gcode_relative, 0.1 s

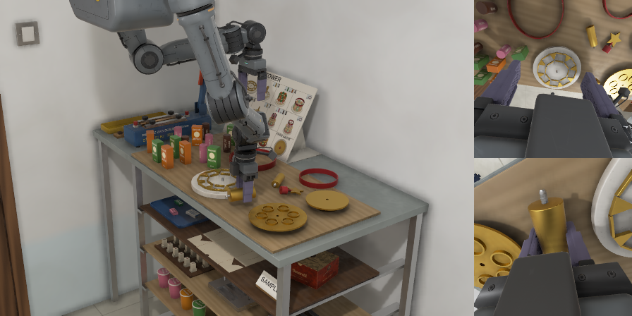R 342 -84 49, -1 0 -100, 21 98 0, 39. L 519 127 302, 0 0 -100, 0 -100 0, 94. Base. Camera -731 -1584 935, 53 76 -38, 82 -57 1

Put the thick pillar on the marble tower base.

T1 G91 G1 X-1.9 Y1.5 Z13.2 A0.2 B0.6 C-7.3 S0.6
